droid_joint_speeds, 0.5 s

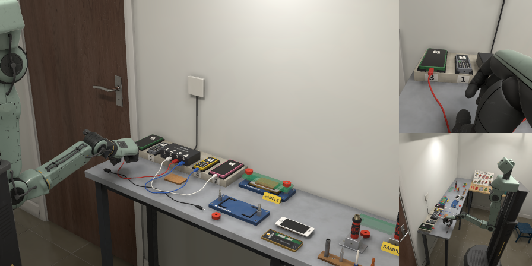R joints 19 -11 116 14 -49 19, 570 -79 858, 45 30 -84, 80 -55 23, 12, tips 22 34 129, 23 78 131, 8 52 90, -13 48 80. Torso joints 653. Base. Camera -976 -1083 1728, 85 37 -38, 40 -92 0

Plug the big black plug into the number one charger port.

[0.22, 0.29, -0.23, 0.72, -0.86, -0.76, 0.89, 0.000, 0.000, 0.000, 0.000, 0.000, 0.000, 0.000, 0.000, 0.000, 0.000, 0.000, 0.000, 0.000, 0.000, 0.000, 0.000]
